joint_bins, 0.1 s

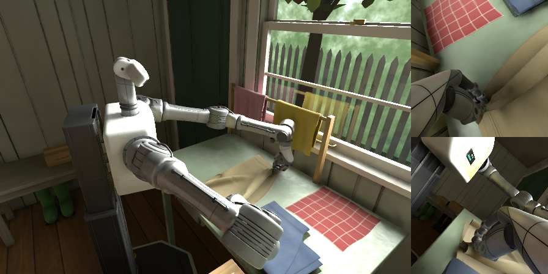R joints 60 80 -110 116 -3 46 39, 369 -199 842, -13 56 -82, -19 80 57, 0, tips 19 52 131, 26 61 136, 5 57 134, -11 54 131. L joints 79 10 -67 42 76 -83 -19, 739 21 838, -24 52 -82, -35 74 57, 0, tips 19 -51 131, 28 -62 136, 7 -61 135, -11 -54 131. Torso joints 677. Base. Camera 58 -909 1598, 27 84 -46, 95 -31 -2

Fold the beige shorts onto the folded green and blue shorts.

128 128 128 128 128 128 128 0 128 128 128 128 128 128 128 128 128 128 128 128 128 128 128 128 128 128 128 0 128 128 128 128 128 128 128 128 128 128 128 128 128 128 128 128
